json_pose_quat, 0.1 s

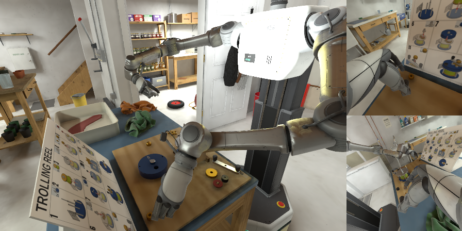R 537 -292 211, -71 41 -57, 50 87 0, 21, tips 15 24 122, 17 77 124, 7 47 80, -11 43 71. L 769 243 57, 32 -27 -91, -61 -79 2, 17, tips 16 -28 122, 18 -74 124, 7 -47 81, -11 -44 72. Base. Camera 852 558 498, -39 -82 -43, -89 44 -4
{"right": {"position": [0.537, -0.292, 0.211], "rotation": [0.446, -0.229, -0.857, -0.120], "gripper": 0.021, "thumb": [0.015, 0.024, 0.122], "index": [0.017, 0.077, 0.124], "middle": [0.007, 0.047, 0.080], "ring": [-0.011, 0.043, 0.071]}, "left": {"position": [0.769, 0.243, 0.057], "rotation": [0.077, 0.924, -0.316, 0.202], "gripper": 0.017, "thumb": [0.016, -0.028, 0.122], "index": [0.018, -0.074, 0.124], "middle": [0.007, -0.047, 0.081], "ring": [-0.011, -0.044, 0.072]}, "base": [0.000, 0.000, 0.000]}

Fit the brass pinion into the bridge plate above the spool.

{"right": {"position": [0.538, -0.292, 0.211], "thumb": [0.016, 0.024, 0.122], "ring": [-0.011, 0.044, 0.071]}, "left": {"position": [0.782, 0.240, 0.042]}}
